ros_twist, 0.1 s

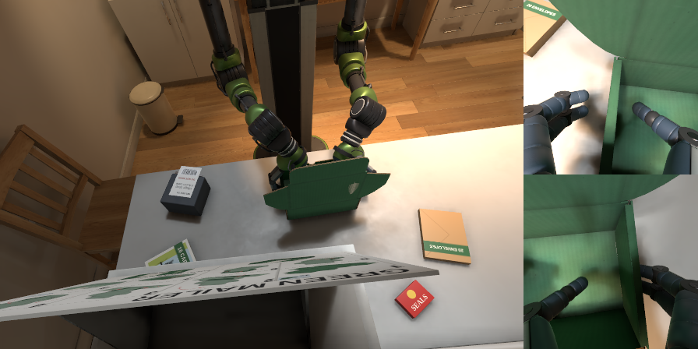R 527 -29 48, 33 -8 -94, 5 -99 10, 60, tips 0 -39 137, 12 38 138, -12 38 139. L 544 160 40, 62 11 -78, 14 -99 -3, 57, tips 0 37 137, 12 -36 138, -12 -37 138. Base. Camera 965 -42 806, -55 -9 -83, 3 99 -12

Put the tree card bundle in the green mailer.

right_twist: {linear: {x: -0.094, y: -0.012, z: 0.157}, angular: {x: 0.00, y: 0.00, z: 0.00}}
right_gripper: {position: 0.060}
right_thumb: {thumb_x: 0.000, thumb_y: 0.000, thumb_z: 0.000}
right_index: {index_x: 0.000, index_y: 0.000, index_z: 0.000}
right_middle: {middle_x: 0.000, middle_y: 0.000, middle_z: 0.000}
left_twist: {linear: {x: -0.099, y: -0.010, z: 0.156}, angular: {x: 0.00, y: 0.00, z: 0.00}}
left_gripper: {position: 0.059}
left_thumb: {thumb_x: 0.000, thumb_y: 0.000, thumb_z: 0.000}
left_index: {index_x: 0.000, index_y: 0.000, index_z: 0.000}
left_middle: {middle_x: 0.000, middle_y: 0.000, middle_z: 0.000}
cmd_vel: {linear: {x: 0.000, y: 0.000}, angular: {z: 0.00}}
